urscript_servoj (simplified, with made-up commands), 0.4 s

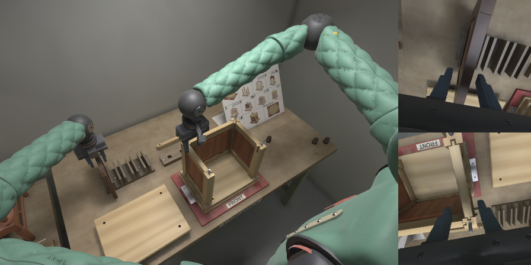R joints 100 22 -105 116 92 -76 90, 612 81 308, 1 0 -100, -4 100 0, 46. L joints 97 54 -117 93 93 -69 -142, 822 411 196, 0 0 -100, 1 -100 0, 42. Torso joints 734. Base. Camera 127 362 998, 57 -36 -74, -53 -85 1
right: servoj([1.7381, 0.3767, -1.8273, 2.0161, 1.6134, -1.3313, 1.5717])
right: rq_move(148)
left: servoj([1.6974, 0.9405, -2.0361, 1.6164, 1.6255, -1.2007, -2.4822])
left: rq_move(157)
set_torso([0.734])
set_base([0.000, 0.000, 0.0000])

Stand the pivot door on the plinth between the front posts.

right: servoj([1.7660, 0.3922, -1.7797, 1.8458, 1.6961, -1.3939, 1.0628])
left: servoj([1.6679, 0.9352, -2.0377, 1.6069, 1.6088, -1.1692, -2.4799])
left: rq_move(246)
set_torso([0.735])
set_base([0.000, 0.000, 0.0002])
